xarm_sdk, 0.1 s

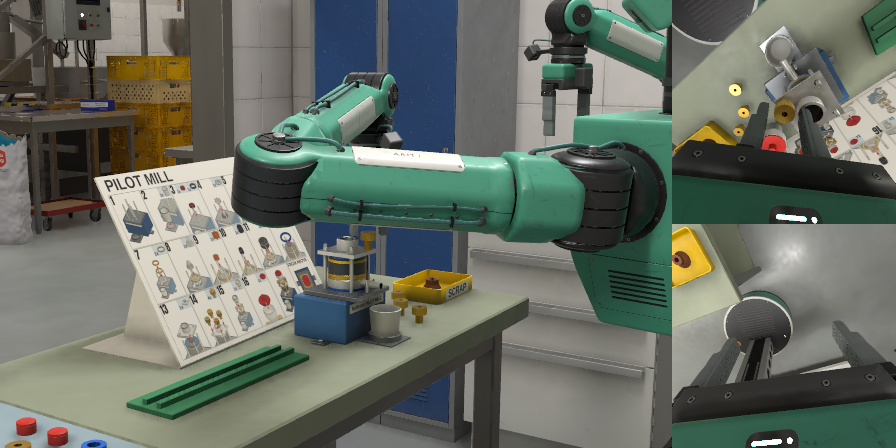R 417 -284 304, -1 -1 -100, 0 -100 1, 110. L 461 233 170, 0 0 -100, 59 81 0, 36. Camera -549 1366 440, 68 -71 -17, -72 -69 0
right.set_servo_cartesian([417.4, -283.9, 303.9, 179.7, 0.4, 0.0])
right.set_gripper_position(850)
left.set_servo_cartesian([460.7, 232.9, 170.3, -179.9, -0.1, 143.7])
left.set_gripper_position(274)

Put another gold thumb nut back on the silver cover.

right.set_servo_cartesian([417.4, -284.0, 303.8, 179.7, 0.4, 0.0])
left.set_servo_cartesian([460.4, 230.2, 194.5, -179.8, -0.2, 149.7])
